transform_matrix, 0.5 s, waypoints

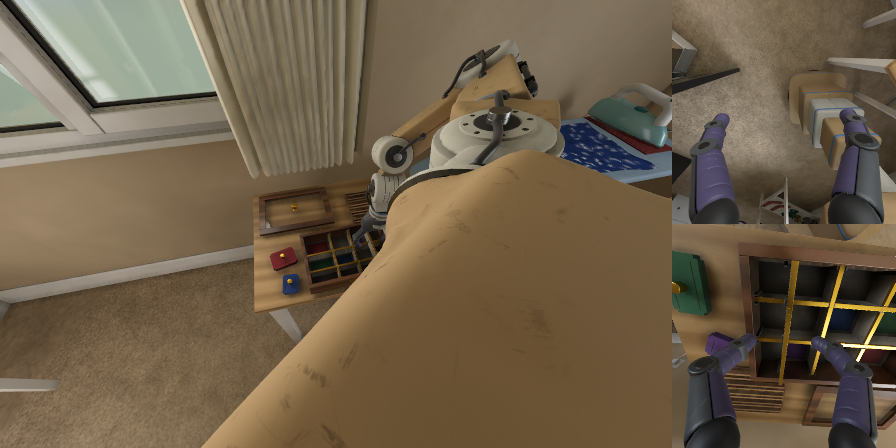R 155 -431 70, 3 -3 -100, 67 75 0, 65, tips 0 -41 146, 0 40 147. L 330 290 320, 0 0 -100, 0 -100 0, 126, tips 0 75 146, 0 -74 147. Base. Head -58 54. Camera 56 -63 655, 31 -50 -81, -85 -53 0
right matrix: -0.745 0.666 0.035 0.155 0.665 0.746 -0.030 -0.431 -0.046 0.001 -0.999 0.070; gripper: 0.065; thumb: 0.000 -0.041 0.146; index: 0.000 0.040 0.147
left matrix: 1.000 0.001 -0.002 0.330 0.001 -1.000 0.000 0.290 -0.002 0.000 -1.000 0.320; gripper: 0.126; thumb: 0.000 0.075 0.146; index: 0.000 -0.074 0.147
base: 0.000 0.000 0.000
head: -1.012 0.937

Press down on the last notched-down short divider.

right matrix: -0.740 0.672 0.020 0.134 0.672 0.741 -0.022 -0.422 -0.029 -0.003 -1.000 0.075; index: 0.000 0.041 0.146
left matrix: 1.000 0.001 -0.001 0.330 0.001 -1.000 0.000 0.290 -0.001 0.000 -1.000 0.320
head: -1.011 0.937
